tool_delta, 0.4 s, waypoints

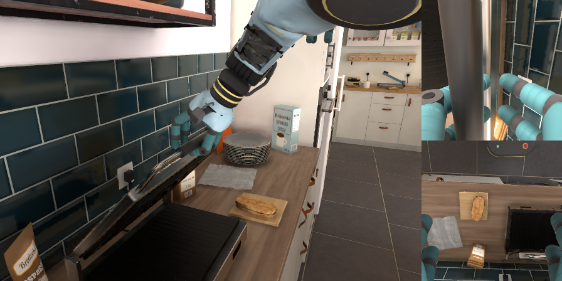R 259 -16 729, 0 100 0, -37 0 -93, 112, tips 19 -66 131, 19 66 131, -19 66 131, -19 -66 131. L -52 201 574, -55 80 26, -72 -61 33, 8, tips 19 15 131, 19 -9 129, -19 -9 129, -19 15 131. Camera 540, 0 31 95, 100 1 0

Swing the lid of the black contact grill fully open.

R500500500 L500602511475500501501i500500501m500501501r500501501
